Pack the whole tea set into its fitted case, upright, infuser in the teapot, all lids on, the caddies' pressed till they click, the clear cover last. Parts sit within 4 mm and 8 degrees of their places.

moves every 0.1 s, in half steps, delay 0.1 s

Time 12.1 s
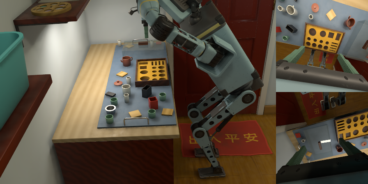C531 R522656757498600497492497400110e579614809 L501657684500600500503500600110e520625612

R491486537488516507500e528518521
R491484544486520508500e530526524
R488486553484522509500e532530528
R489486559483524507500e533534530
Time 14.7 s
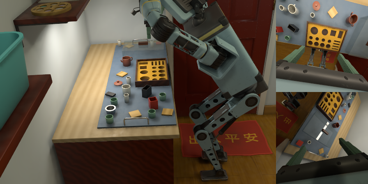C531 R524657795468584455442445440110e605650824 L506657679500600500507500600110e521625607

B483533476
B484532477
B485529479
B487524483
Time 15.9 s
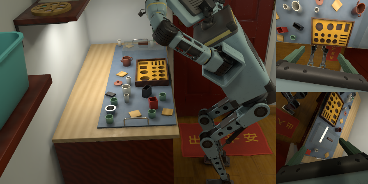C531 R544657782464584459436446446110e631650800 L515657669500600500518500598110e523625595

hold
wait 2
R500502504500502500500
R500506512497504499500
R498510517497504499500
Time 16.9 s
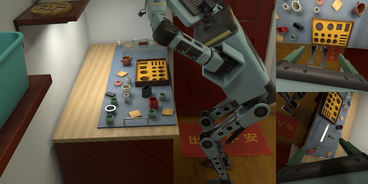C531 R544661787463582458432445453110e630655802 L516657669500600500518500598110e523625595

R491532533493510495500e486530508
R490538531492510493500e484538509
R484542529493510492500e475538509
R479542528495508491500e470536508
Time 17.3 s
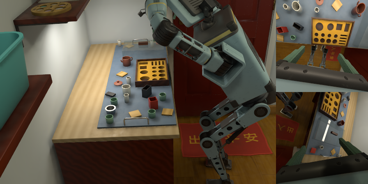C531 R542668794463582456426445461110e628662803 L516657669500600500518500598110e523625595

R476546523494508490500e463534507
R471546518495508487500e459532505 Le500502500
R467544514497506486500e453530506
R461540508501504486500e445522504
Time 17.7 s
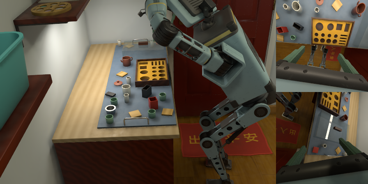C531 R537677799467583454420450468110e621669805 L516657669500600500518500598110e523625595

R458540503503502485500e442514503
R457530501505502484500e444504499
R458522499509504483500e441498497
R459516496512504484500e444492495
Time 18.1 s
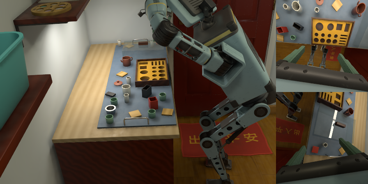C531 R528685800476587457414461468110e608672805 L515657669500600500518500598110e523625595

R459512496513502483500e441484492
R461504497516502484500e444478490
R464494497519504485500e447474488
R468488500520506486500e452472488
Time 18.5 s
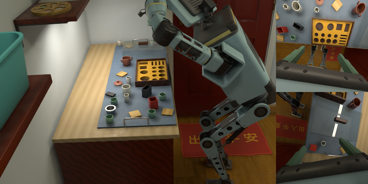C531 R519687799487593467409475467110e596669803 L515657669500600500518500598110e523625595

R473484501521506488500e460468486 Le500500500
R477480504521506488500e463466484
R481476506520506491500e466466485
R485474506519506494500e474466487
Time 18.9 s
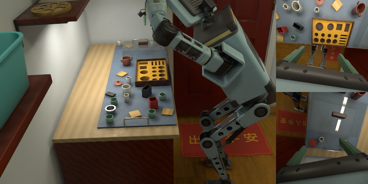C531 R514683800495598482406489468110e586663800 L516657669500600500518500598110e523625595

R490474506519506494500e481468487
R491476508515506494500e486470487
R492480507513506495500e484476488
R496482505511506496500e488482491
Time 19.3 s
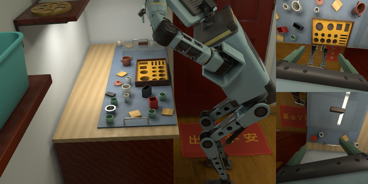C531 R511678801499600495404497471110e582656797 L516657669500600500518500598110e523625595

R497486504508504498500e494488494
R499490503
hold
hold
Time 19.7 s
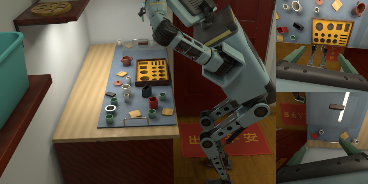C531 R511675802500600499404500474110e580653795 L516657669500600500518500598110e523625595

R500518500502500499460e506500503 L490506487
R501538502502500499460e518506508 L481512474
R501560502500500500460e519518513 L468520456
R501580502500500500464e522530515 L459528440
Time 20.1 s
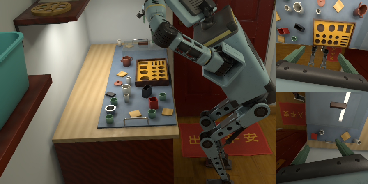C531 R511680802500600500404500474079e582653796 L513659665500600500518500598110e523626592

R502598503 L446536425
R501602502 L438542415
R501592502 L436544410e499538425
R501576502500502500500 L436544410e504536429
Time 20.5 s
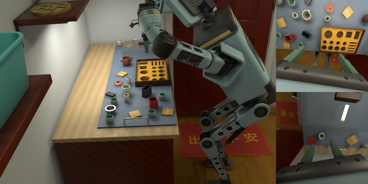C531 R511701803501600501404501474050e586661799 L501667648500600500518500598110e521633578

R500552500 L437544409e507538434
R500530500 L437544409e508540441
R500512500 L436544410e511536446
L437544412500502500500e510534453
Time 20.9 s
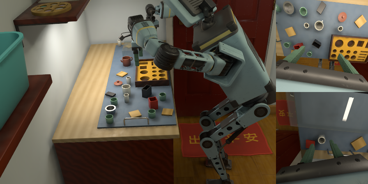C531 R512711803501600501403501474050e588665800 L487677629500600500518500598110e522642564

L437544412e510532460
L438544414500500500500e512530464
L443544420
L453542432
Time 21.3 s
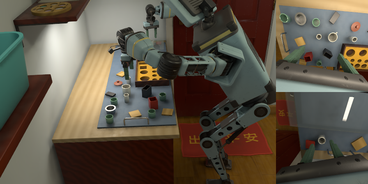C531 R512711803501600501403501474050e588665800 L473686610500600501518499598110e524649555

L467536454
L481530474
L491518489
hold
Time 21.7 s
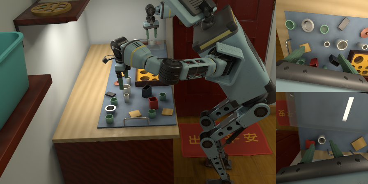C531 R512711803501600501403501474050e588665800 L467694601500600500518500598110e525654551

hold
hold
hold
R501514497
R503528494
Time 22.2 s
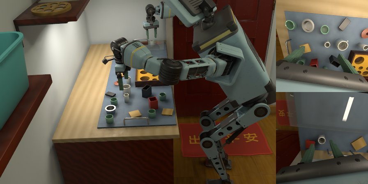C531 R512711803501600501403501474050e588665800 L467694601500600500518500598110e525654551

R503536494
R501536497
R500530500
R500518500
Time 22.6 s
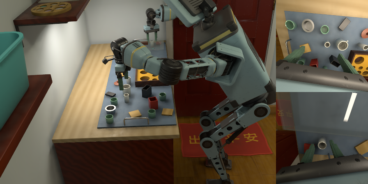C531 R512718802501600501403501474050e588667801 L467694601500600500518500598110e525654551

R500508500
hold
hold
R500500500
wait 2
R500500500500500500460
R500500500500500500460
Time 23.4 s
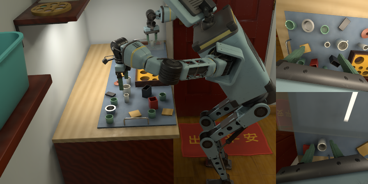C531 R512720802501600501403501474050e589668801 L467694601500600500518500598110e525654551

R500500500500500500460
R500500500500500500469
hold
hold
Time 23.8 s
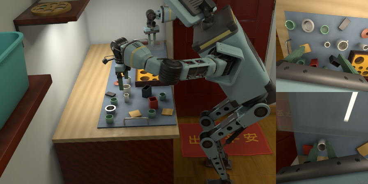C531 R512720802501600501403501474027e589668801 L467694601500600500518500598110e525654551

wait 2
R500488500
R500472500
R500448500
R501428497
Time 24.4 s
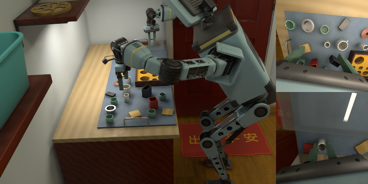C531 R512716802501600501403501474027e589667801 L467694601500600500518500598110e525654551

R501406486
R500398468e488462491
R499416434e485466490
R501446403e481478490
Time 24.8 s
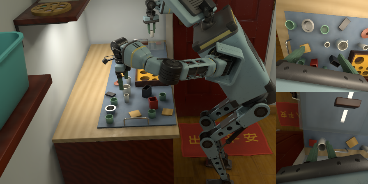C531 R512697797500600501403500475027e587661800 L467694601500600500518500598110e525654551

R501474387e478486489
R499494384e474486487
R498504379
R498502379500500500500
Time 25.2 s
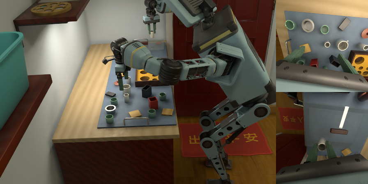C531 R512692776500600501403501474027e582657797 L467694601500600500518500598110e525654551

R498504379
R498504379
R498504379e448482465
R498502379
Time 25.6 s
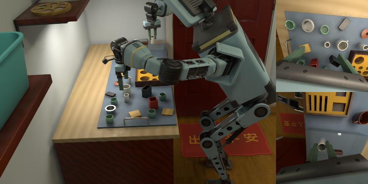C531 R511692746500600501403501474027e572655792 L467694601500600500518500598110e525654551

R498502379
R498504379
R499508381e440482438
R499514384
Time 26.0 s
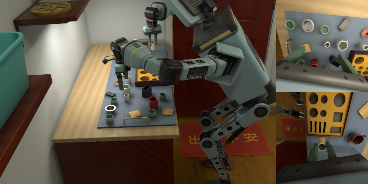C531 R511693720500600501403501474027e559651781 L467694601500600500518500598110e525654551

R499538397
R499564416
R498572448
R498564476
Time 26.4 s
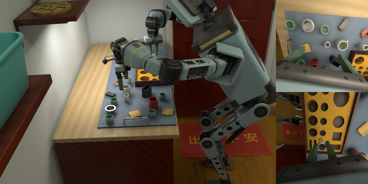C531 R511703699500600501403501474027e547652768 L467694601500600500518500598110e525654551

R501546493
R501528497 L500500500
hold
R498502501
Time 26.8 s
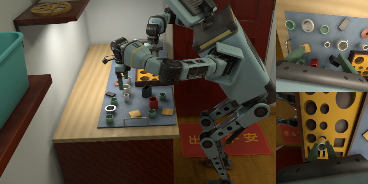C531 R511712697500600501403500474027e545657766 L467694601500600500518500598110e525654551

hold
hold
R500500500
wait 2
R500502500
R499506498
R497508499
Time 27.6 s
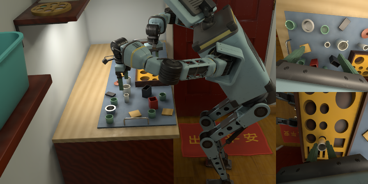C531 R511712697500600501403500474027e545657766 L467694601500600500518500598110e525654551

R497510499
R500512500
R502512499
R500510500e502500503
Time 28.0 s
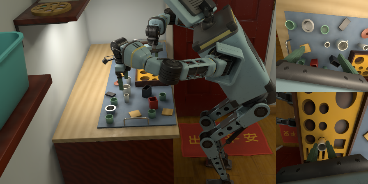C531 R510714697500600501403500474027e545659766 L467694601500600500518500598110e525654551

R500510500e500500500
R500510500e501500502
R500512500
R500510500
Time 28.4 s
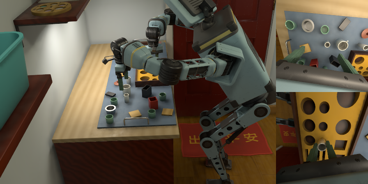C531 R511716697500600501403500474027e545659766 L467694601500600500518500598110e525654551

R500512500
R500508500
hold
hold
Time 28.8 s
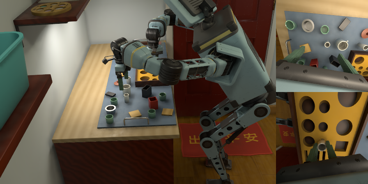C531 R510718697500600501403500474027e544660766 L467694601500600500518500598110e525654551

R500500500
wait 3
R500500500500500500515
hold
hold
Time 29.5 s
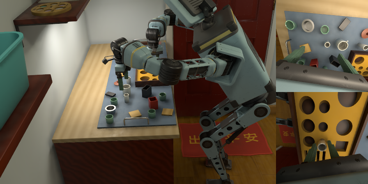C531 R510718697500600501403500474042e544660766 L467694601500600500518500598110e525654551

hold
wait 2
R499486503 L500502516500500500460
R497468506 L502506536500500500460
R489448522500504500500 L503510563500500500460
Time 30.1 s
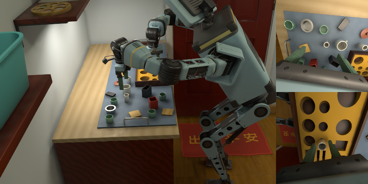C531 R510716698500600501403500474042e545659766 L467694603500600500518500598098e524654552

R481436543500508500500 L502514581500500500460
R467442571500512500500 L502516598e468494562
R457454595500514500500 L502518605
R451466608500518500500 L503518606
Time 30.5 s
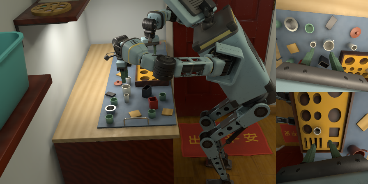C531 R505704709500600501402500481042e548655770 L468697621500600500518500598051e519654561

R448476612500518500500 L503520606500500500500
R446480613500518500500e523496524 L503520606
R446480613500518500500e519492517 L503522604e479502585
R448480612501518502500 L503524588e485504575
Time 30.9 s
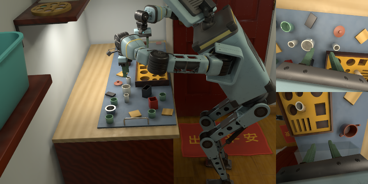C531 R494699733501600500400501494042e555654777 L468702644500600500518500598051e513655578

R447480610501518502500 L503524570e491508558
R446480611503518501500 L501526543
R446480608503518501500 L498518522
R453486600501518502500 L498510505
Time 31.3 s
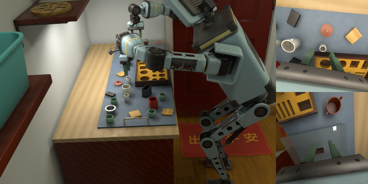C531 R482694758501600501400501508042e556653778 L469707658500600500518500598051e510656591

R459494585501514502500
R469506563501510502500
R478514538503506501500
R487512519
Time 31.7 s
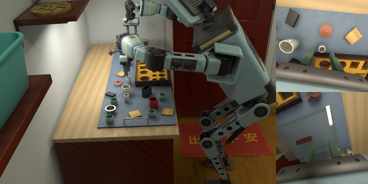C531 R475694775500600501402500518042e551653773 L469708658500600500518500598051e510657592

hold
R500500500500500500500
R499500498
hold
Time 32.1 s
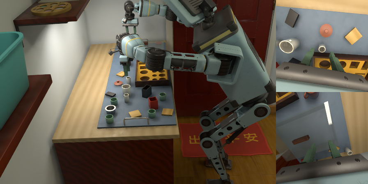C531 R474695776500600501402500518042e550654771 L469708658500600500518500598051e510657592

hold
hold
L503512501
L504522503
L503534501
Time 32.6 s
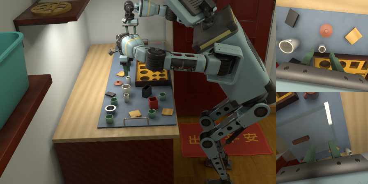C531 R474695776500600501402500518042e549654771 L469708658500600500518500598051e510658592

L503538501
L502540499
L500532500
L500522500
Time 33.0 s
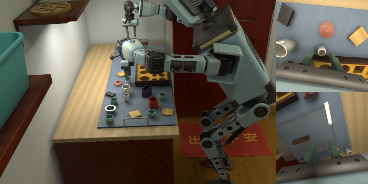C531 R474695776500600501402500518042e549654771 L470716658500600500518500598051e510662591

L500514500
hold
hold
hold
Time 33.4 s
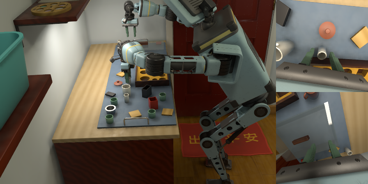C531 R474695776500600501402500518042e549654771 L470720658500600500518499598051e509664591

L500500500
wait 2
L500500500499500498460
L500500500499500498460
L500500500500500500460
L500500500500500500472
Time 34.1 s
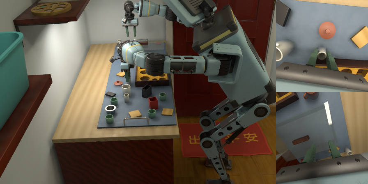C531 R474695776500600501402500518042e549654771 L469720658501600500518500598028e509664592

hold
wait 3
L501488502
L503472501e503478498
L508448502
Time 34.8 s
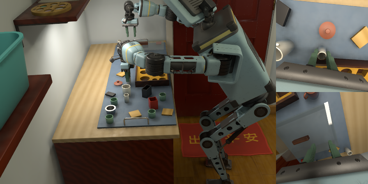C531 R474695776500600501402500518042e549654771 L470719658501600500518500598027e509663592

L519432505
L548426516
L578434525
L602458530e508466491
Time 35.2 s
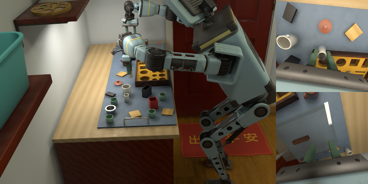C531 R474695776500600501402500518042e549654771 L475706660501600500518500598027e511656591

L611482534500500500500e507472496
L614504535
L606518534
L583536525
